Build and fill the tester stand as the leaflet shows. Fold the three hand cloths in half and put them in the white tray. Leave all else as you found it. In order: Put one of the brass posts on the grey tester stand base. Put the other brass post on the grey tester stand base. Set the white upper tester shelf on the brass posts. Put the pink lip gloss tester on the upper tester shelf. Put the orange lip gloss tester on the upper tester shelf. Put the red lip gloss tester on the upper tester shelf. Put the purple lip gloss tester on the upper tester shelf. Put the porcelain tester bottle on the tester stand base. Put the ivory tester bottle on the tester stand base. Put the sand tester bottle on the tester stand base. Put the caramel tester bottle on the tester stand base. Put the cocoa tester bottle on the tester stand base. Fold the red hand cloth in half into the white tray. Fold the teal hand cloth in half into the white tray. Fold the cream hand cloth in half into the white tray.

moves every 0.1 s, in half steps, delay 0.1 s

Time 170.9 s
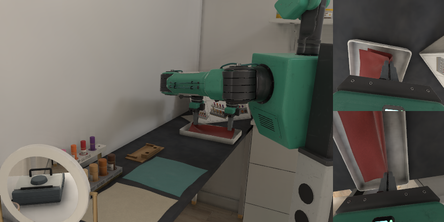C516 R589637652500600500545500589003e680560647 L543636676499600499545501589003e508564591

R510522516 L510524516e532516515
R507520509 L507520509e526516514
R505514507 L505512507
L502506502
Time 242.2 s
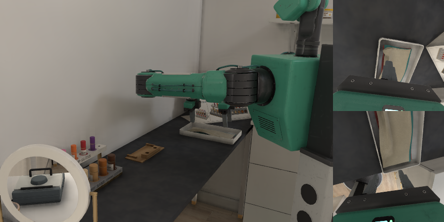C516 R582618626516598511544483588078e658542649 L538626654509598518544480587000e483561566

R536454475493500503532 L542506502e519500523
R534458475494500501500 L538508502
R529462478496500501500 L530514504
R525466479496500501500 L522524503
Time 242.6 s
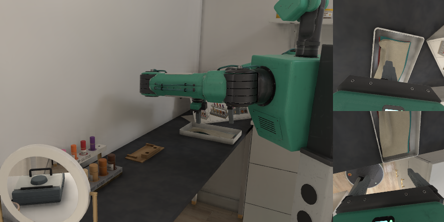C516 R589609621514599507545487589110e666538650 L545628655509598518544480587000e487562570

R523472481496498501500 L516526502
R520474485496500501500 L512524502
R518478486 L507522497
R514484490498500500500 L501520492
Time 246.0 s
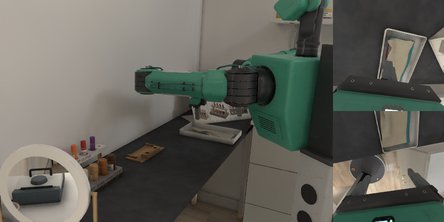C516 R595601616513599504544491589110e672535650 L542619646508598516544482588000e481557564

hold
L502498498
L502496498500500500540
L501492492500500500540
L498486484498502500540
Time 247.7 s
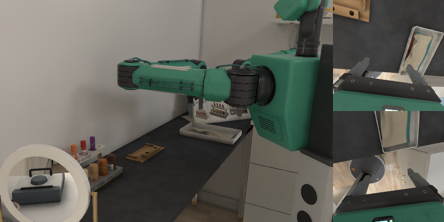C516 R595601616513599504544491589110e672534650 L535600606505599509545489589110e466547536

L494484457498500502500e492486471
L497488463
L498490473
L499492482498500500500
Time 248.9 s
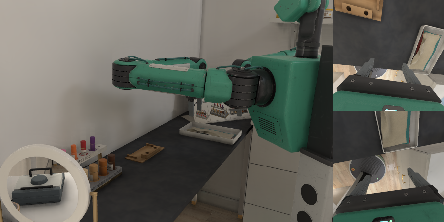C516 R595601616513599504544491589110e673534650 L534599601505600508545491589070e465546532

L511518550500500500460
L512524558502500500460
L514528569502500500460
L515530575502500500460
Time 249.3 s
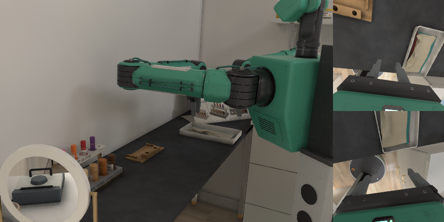C516 R595601616513599504544491589110e672534650 L536605615505600508545491589015e469548543

L515532577502500500475
L515532577e533510563
L515530577
L515530577
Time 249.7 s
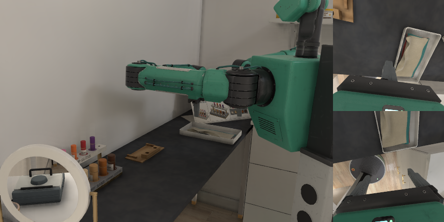C516 R595601616513599504544491589110e672534650 L539612630505600508545491589000e476551556

L515532575
L513530575
L512532567
L512534556
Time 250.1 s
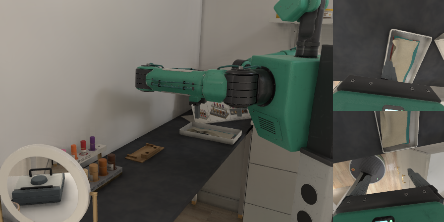C516 R595601616513599504544491589110e672534650 L541619646505600508545491589000e484556567

L511540548
L508542542
L509542538500500502500e534518531
L509538534
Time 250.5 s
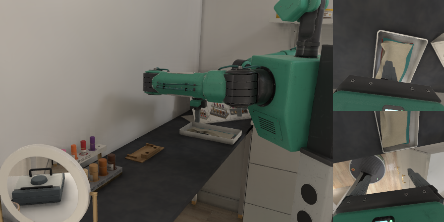C516 R595601616513599504544491589110e672534650 L543628656504600508545491589000e491560574

L508532527
L505530519500500500500
L504526513498500500500
L501526506498500502500
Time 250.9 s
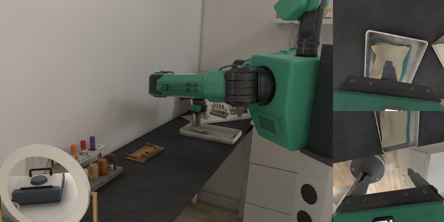C516 R595601616513599504544491589110e672534650 L544636662504600506545493589000e496564578

L502522500
L502516498
L502512498
L500510500
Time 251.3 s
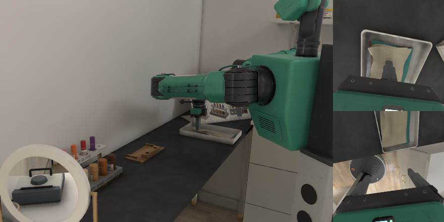C516 R595601616513599504544491589110e672534650 L544639662503600506545493589000e497566579

L500508500
L502508498
L504504501
L504500503
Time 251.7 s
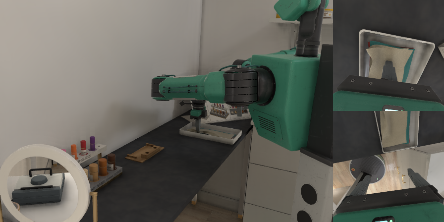C516 R595601616513599504544491589110e672534650 L544641662503600506545493589000e498567579

L503498505
L505498505
L505498505
L505498505
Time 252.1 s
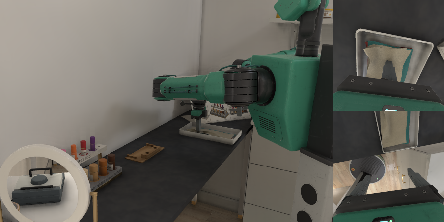C516 R595601616513599504544491589110e672534650 L545641664503600506545493589000e499568580

L503498507
L503498505
hold
hold
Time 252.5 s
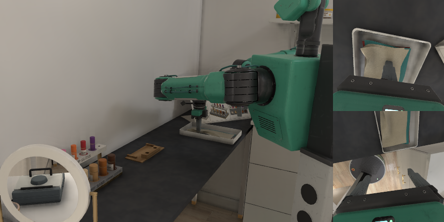C516 R595601616513599504544491589110e672534650 L546641665503600506545493589000e500568581

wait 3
L500498500
hold
L500498498
hold
hold
L500500498
L500502498
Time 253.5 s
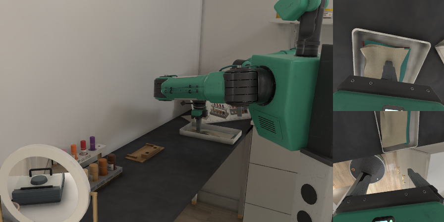C516 R595601616513599504544491589110e672534650 L546641665503600506545493589000e500568581

hold
L502500500
L503500505
L503498505
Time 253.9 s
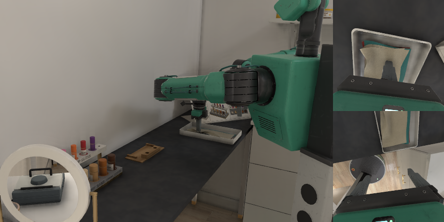C516 R595601616513599504544491589110e672534650 L546642665503600506545493589000e501568582

L505498505
L505498507
L505500507
L503498505
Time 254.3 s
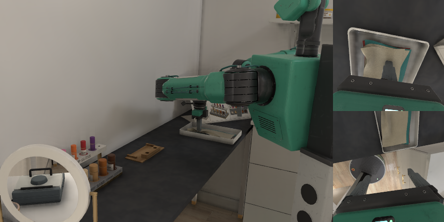C516 R595601616513599504544491589110e672534650 L547642667503600506545493589000e502568583

Le507494507
hold
hold
hold
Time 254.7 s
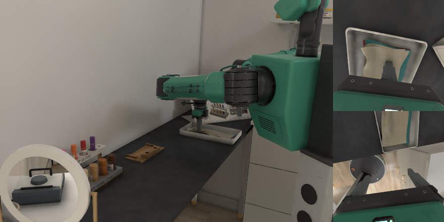C516 R595601616513599504544491589110e672534650 L547642667503600506545493589000e503567583

L500490500
L500480500
L502470498
L500466498
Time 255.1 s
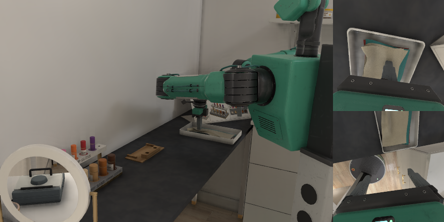C516 R595601616513599503544491589110e672534650 L547638667503600506545493589000e502566583

L499464496
L497464490
L498456484500498498500
L497450477
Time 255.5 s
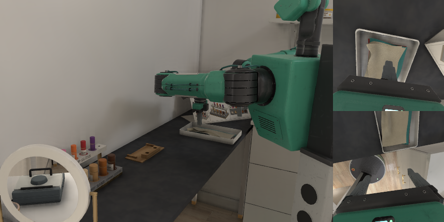C516 R595601616513599503544491589110e672534650 L547631666503600507544493589000e500562582

L498466484
L499488492
hold
hold
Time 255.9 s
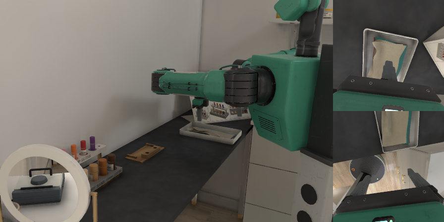C516 R595601616513599503544491589110e672534650 L546626664504600506544492589000e498560580

L498472486502502500540e491484495
L494448469502502500540e475472480
L489446448502500500540e462472468
L488462432500500500540e455480459
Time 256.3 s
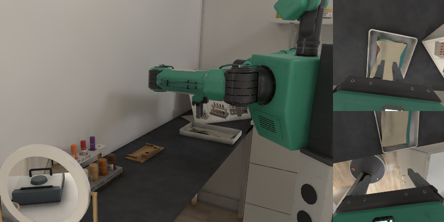C516 R595601616513599504544491589110e672534650 L545619658504600508545491589041e492555576

L483468421500500500540
L482470415498500500540
L484468413498500500529
L485468411
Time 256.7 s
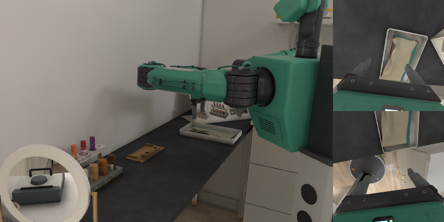C516 R595601616513599503544491589110e673534650 L542612641504600508545491589110e481552564

L485468411e458486439
L484470413e459484437
L484470413e463486436
L484472415e465488434
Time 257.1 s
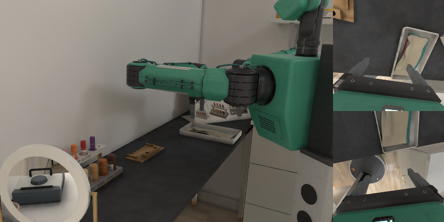C516 R595601616513599503544491589110e672534650 L538606622504600508545491589110e472549550

L485472421e471490439
L488474428e474490442
L489478436
L492480444
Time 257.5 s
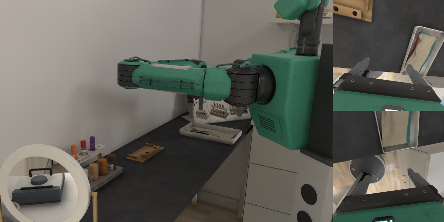C516 R595602616513599503544491589110e672534650 L535601606504600508545491589110e467547537

L495482455500500500500
L495486463
L496490473
L499494482
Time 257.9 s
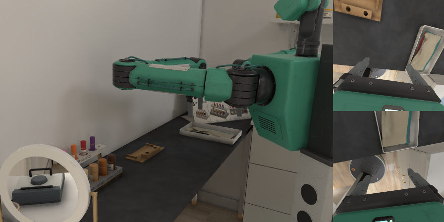C516 R595601616513599504544491589110e672534650 L533598598504600508545491589110e464546530

L501496490
hold
hold
hold
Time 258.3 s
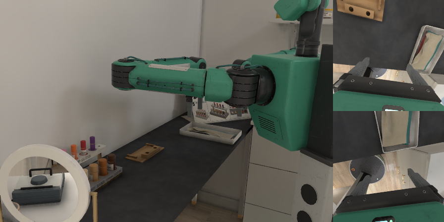C516 R595601616513599504544491589110e672534650 L533598597504600508545491589110e464546529

hold
hold
hold
hold
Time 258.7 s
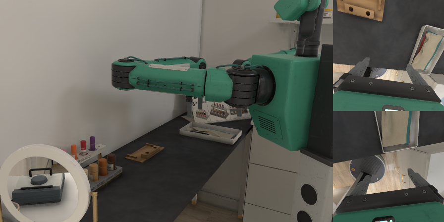C516 R595601616513599504544491589110e672534650 L533598597504600508545491589110e464546529

hold
hold
hold
hold
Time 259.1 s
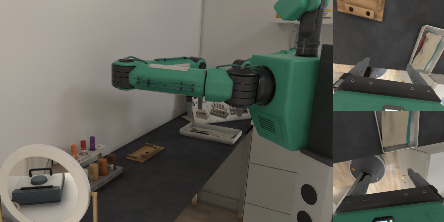C516 R595601616513599504544491589110e672534650 L533598597504600507545491589110e464546529

done
